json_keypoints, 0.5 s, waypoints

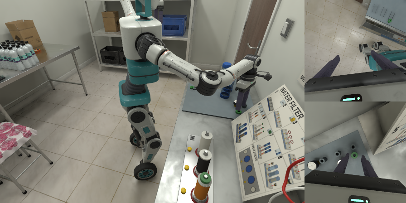R 537 -379 62, 4 -9 -100, -88 -48 1, 49. L 223 298 377, 0 0 -100, 0 -100 0, 128. Base. Camera -83 -976 633, 15 79 -59, 98 -21 -3
{"right": {"points": [532.7, -368.2, 181.4, 567.4, -362.8, 61.5, 506.5, -395.9, 62.4]}, "left": {"points": [223.2, 298.5, 496.8, 223.3, 224.5, 376.8, 223.2, 372.5, 376.8]}, "base": [0.0, 0.0, 0.000]}

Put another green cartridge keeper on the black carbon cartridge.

{"right": {"points": [534.7, -369.9, 144.1, 569.9, -364.4, 24.3, 508.9, -397.5, 25.0]}}
